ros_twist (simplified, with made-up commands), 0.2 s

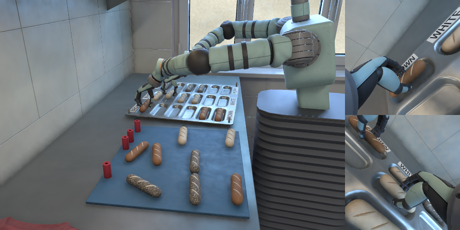R 628 -91 792, -1 0 -100, 100 6 -1, 28, tips 13 19 104, 18 58 105, 3 60 105. L 687 89 794, -1 0 -100, -100 -7 1, 27, tips 13 -19 105, 18 -58 105, 3 -58 106. Base. Camera 184 1257 1270, 28 -88 -39, -95 -30 -1

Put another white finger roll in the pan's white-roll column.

right_twist: {linear: {x: -0.002, y: 0.004, z: -0.037}, angular: {x: 0.00, y: 0.00, z: 0.00}}
right_gripper: {position: 0.026}
right_thumb: {thumb_x: 0.000, thumb_y: 0.000, thumb_z: 0.000}
right_index: {index_x: 0.000, index_y: 0.000, index_z: 0.000}
right_middle: {middle_x: 0.000, middle_y: 0.000, middle_z: 0.000}
left_twist: {linear: {x: 0.003, y: -0.002, z: -0.042}, angular: {x: 0.00, y: 0.00, z: 0.00}}
left_gripper: {position: 0.024}
left_thumb: {thumb_x: 0.000, thumb_y: 0.007, thumb_z: 0.001}
left_index: {index_x: 0.000, index_y: 0.000, index_z: 0.000}
left_middle: {middle_x: 0.000, middle_y: 0.000, middle_z: 0.000}
cmd_vel: {linear: {x: 0.000, y: 0.000}, angular: {z: 0.00}}
